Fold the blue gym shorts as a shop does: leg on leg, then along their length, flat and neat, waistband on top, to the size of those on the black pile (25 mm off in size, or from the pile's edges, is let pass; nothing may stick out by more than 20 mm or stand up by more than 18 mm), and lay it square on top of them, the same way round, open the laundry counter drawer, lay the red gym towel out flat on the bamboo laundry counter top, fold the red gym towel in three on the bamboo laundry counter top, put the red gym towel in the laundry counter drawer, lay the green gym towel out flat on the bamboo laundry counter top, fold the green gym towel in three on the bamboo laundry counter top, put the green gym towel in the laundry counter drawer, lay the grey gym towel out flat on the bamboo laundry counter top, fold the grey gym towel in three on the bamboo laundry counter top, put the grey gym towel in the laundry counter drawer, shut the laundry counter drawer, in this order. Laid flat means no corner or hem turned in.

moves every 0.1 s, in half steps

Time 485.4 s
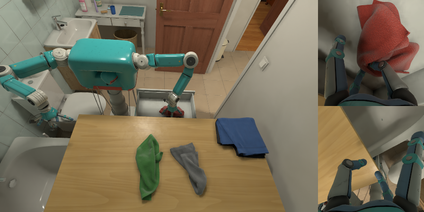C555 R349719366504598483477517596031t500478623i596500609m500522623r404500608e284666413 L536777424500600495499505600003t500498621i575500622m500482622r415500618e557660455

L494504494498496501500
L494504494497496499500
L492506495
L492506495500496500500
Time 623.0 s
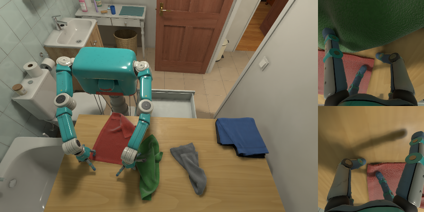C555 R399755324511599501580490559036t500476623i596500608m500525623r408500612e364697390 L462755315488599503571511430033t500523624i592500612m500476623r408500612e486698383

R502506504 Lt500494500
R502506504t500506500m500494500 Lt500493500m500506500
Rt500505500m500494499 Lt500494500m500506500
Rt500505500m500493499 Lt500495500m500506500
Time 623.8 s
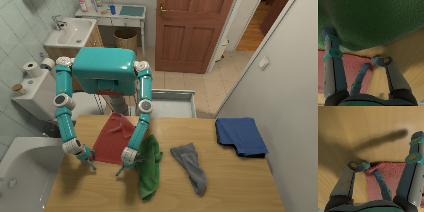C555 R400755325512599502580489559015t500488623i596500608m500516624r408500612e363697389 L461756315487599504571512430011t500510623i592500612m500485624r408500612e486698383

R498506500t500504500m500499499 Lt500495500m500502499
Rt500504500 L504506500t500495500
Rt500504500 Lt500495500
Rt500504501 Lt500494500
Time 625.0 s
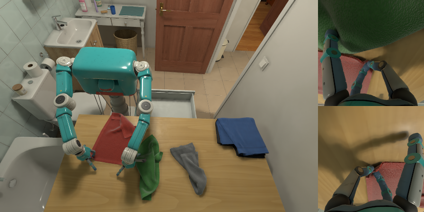C555 R400756325513599502580489559002t500500621i592500611m500515622r410500614e363697389 L461756315487599504571512430000t500497620i588500615m500490622r413500616e486699383

Ri495500504r506500504 Li494500504r505500503
Ri495500504m500470480r503500502 Lr506500503
R496506500i494500504r502500501 Lr506500503
Ri494500504r504500503 Li494500504r505500503
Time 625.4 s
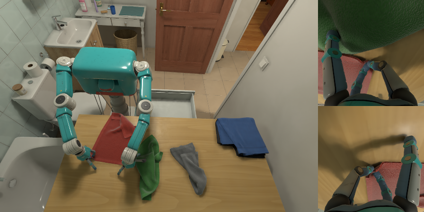C555 R400756325513599502580489559002t500500621i586500616m500515622r415500617e363697390 L461756315487599504571512430000t500497620i587500616m500490622r420500620e486699383

Ri494500504r505500503 Lr505500503
Ri494500503r504500502 Lr504500502
Ri494500503r501500500 L502506500r502500501
Ri495500503r501500500 Li495500503r501500500
Ri495500503r503500501 Lr501500500
Rr504500502
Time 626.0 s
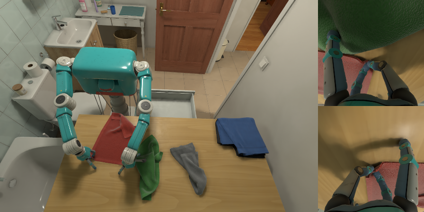C555 R400756325513599502580489559002t500500621i580500620m500515622r420500620e363697390 L461756315488599504571512430000t500497620i586500616m500490622r424500622e486698383

Ri497500502r505500502
Ri497500501 L502504500i494500503
Ri498500501
Li494500503
Ri497500501
Li494500503
hold
Ri496500502
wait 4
R498502500 L500500500
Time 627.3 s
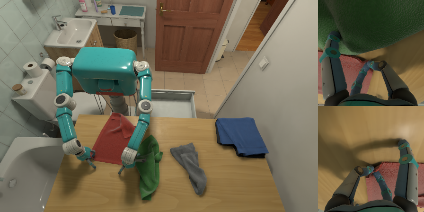C555 R400756325512599502580489559002t500500621i578500620m500515622r425500622e364697390 L461756315488599504571512430000t500497620i584500617m500490622r425500622e486698383

R498498500 L500496500
R498492500 L500490502
R498486502 L500484502
R498482504 L500480504i496500502
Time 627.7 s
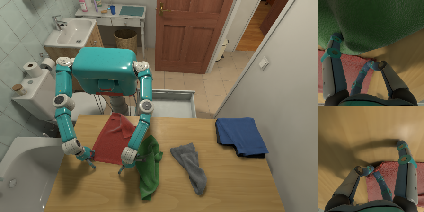C555 R400755325512599502580489559002t500500621i576500622m500515622r425500622e361697389 L461755315488599504571512430000t500497620i580500619m500490622r425500622e488698383

R500480504 L498478504i496500502
R500484502 L500482504
Li497500502
R500496502
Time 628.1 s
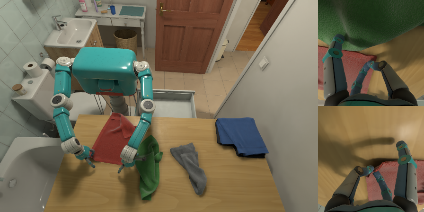C555 R400752325512599502580489559002t500500621i575500622m500515622r425500622e360696388 L461752316487599504571512430000t500497620i577500621m500490622r425500622e489697383

L500496502
R496496504 L500490502t500491491i502500499m500522484r497500499
R490498506 L500482502t500510499i511500494m500503495r488500494
R484498508 L496476502t500524502i516500490m500485501r487500493
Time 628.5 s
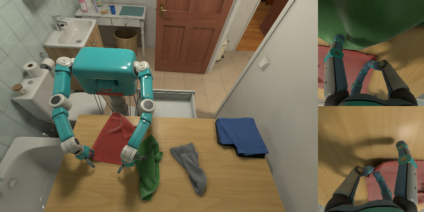C555 R399752325512599502580489559002t500500621i575500622m500515622r425500622e357696388 L461750315487599504571512430000t500500620i579500620m500492621r421500621e489696383

R484498510 L494474502t500527503i514500491m500478503r486500491
R482498512 L494480502t500523503i511500492m500480504r490500493
R480496511 L492486504500502498500i507500495r491500493
R480496511 L488492504500504498500i505500496
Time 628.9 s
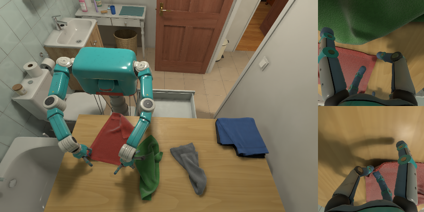C555 R395752327512599502580489559002t500500621i575500622m500515622r425500622e348698387 L460746316488599504571511430042t500528623i594500610m500473623r407500611e489694383

R480498511 L486496504500506496500t500501500m500499500
R480498511 L482498506500508496500
R478498511 L478498507500508496500i501500499
R478498513 L476498507500506496500t500499501m500501500
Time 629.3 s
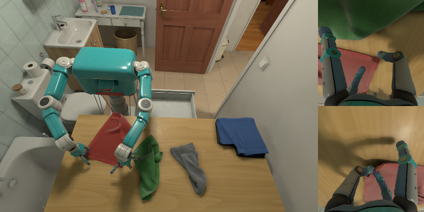C555 R390752329512599502580489559002t500500621i575500622m500515622r425500622e340699387 L456746316491599505567510426044t500529623i595500610m500471623r404500609e485693383

R478498513 L472498507500506496500
R478498511 L472500509500506496500t500499500
R480496509 L472500509500506496500
R484496510 L474500509500506496500
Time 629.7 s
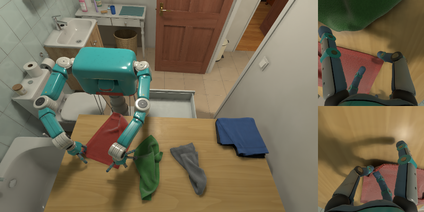C555 R386752331512599502580489559002t500500621i575500622m500515622r425500622e333700387 L450747318494600505564508423042t500528623i595500610m500472623r404500609e481693382

R486498508 L476500509500504498500
R490498506 L482500508
L494498502500502500500
hold
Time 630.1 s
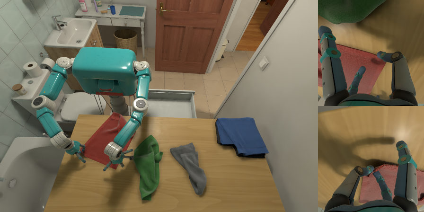C555 R383752332512599502580489559002t500500621i575500622m500515622r425500622e330701388 L446747319495600505562507422042t500528623i595500610m500472623r404500609e479693382

L500496502
hold
L492498504498504498500
L480502505494510498500
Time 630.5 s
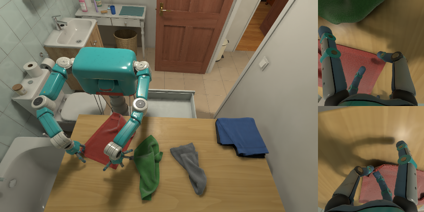C555 R383752332512599502580489559002t500500621i575500622m500515622r425500622e330701388 L446747319496600505561506421042t500528623i595500610m500472623r404500609e478693382

L472504507492514496500
L472508507490516496500
L476514505490516496500
L482518504492514496500
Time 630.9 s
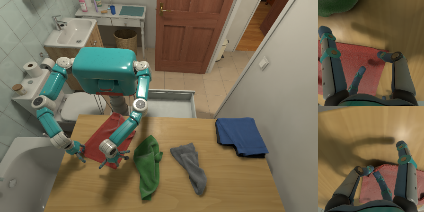C555 R383752332512599502580489559002t500500621i575500622m500515622r425500622e330700388 L440750320499600498552499414042t500528623i595500610m500472623r404500609e479695382

L488518504496510498500
L494518502
L498514502
hold
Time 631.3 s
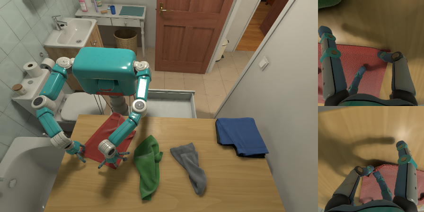C555 R383752332512599502580489559002t500500621i575500622m500515622r425500622e330701388 L438754320500600497548497412042t500528623i595500610m500472623r404500609e478697383

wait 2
L500498502
hold
L500500502
L500502502
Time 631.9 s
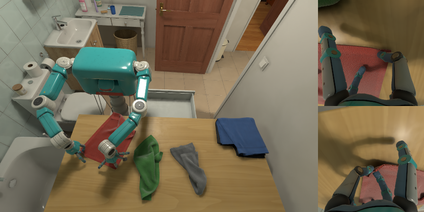C555 R383752332512599502580489559002t500500621i575500622m500515622r425500622e330701388 L438755320500600497548497412042t500528623i595500610m500472623r404500609e478697383

L500502500
L500500500
L500500502
hold
hold
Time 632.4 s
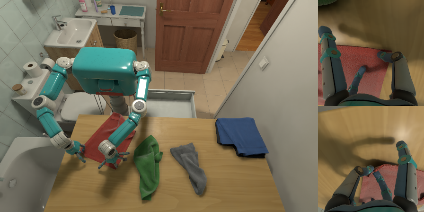C555 R383752332512599502580489559002t500500621i575500622m500515622r425500622e330701388 L438755320500600497548497412042t500528623i595500610m500473623r404500609e477698383

hold
L502498506
L506500512
L508500518m500499500
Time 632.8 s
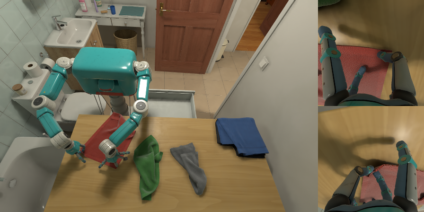C555 R383752332512599502580489559002t500500621i575500622m500515622r425500622e330701388 L439756321500600497548497412041t500528623i595500610m500474623r404500609e479698383

L507500522
L509500524
L509500526m500497501
L509500528
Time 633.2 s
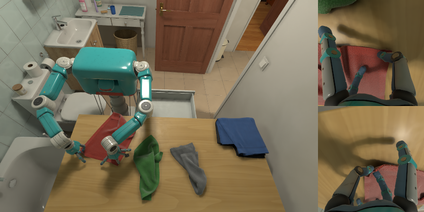C555 R383752332512599502580489559002t500500621i575500622m500515622r425500622e330701388 L440756326500600497548497412040t500528623i595500610m500474622r404500609e487699383

L509500528m500496501
L509500528m500496502
L509500528m500496502
L509502526
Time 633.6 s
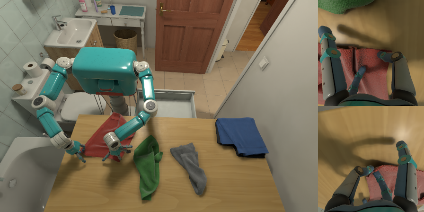C555 R384752332512599502580489559002t500500621i575500622m500515622r425500622e330701388 L442756332500600497548497412041t500528623i595500610m500473623r404500609e494699384

L509502524t500500501
L509502522m500496502
L509502520
L508502514
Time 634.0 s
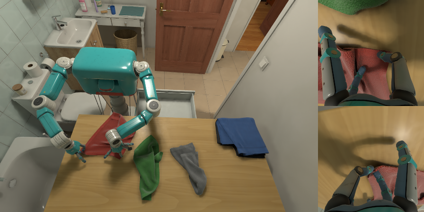C555 R384752332512599502580489559002t500500621i575500622m500515622r425500622e331701388 L444755336500600497548497412041t500527624i595500610m500473623r404500609e499699385

Lm500496501
Rt500518486
Lt500501500
hold
L504496498502496500500t500501499
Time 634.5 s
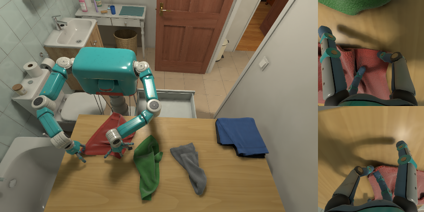C555 R384752332512599502580489559002t500500621i575500622m500515622r425500622e331701388 L444755336500600497548498412042t500528624i595500610m500472623r404500609e499699385

L506488492504490500500
L506478484506486502500
L504470482508486504500m500499500
L504470482508486504500m500502499
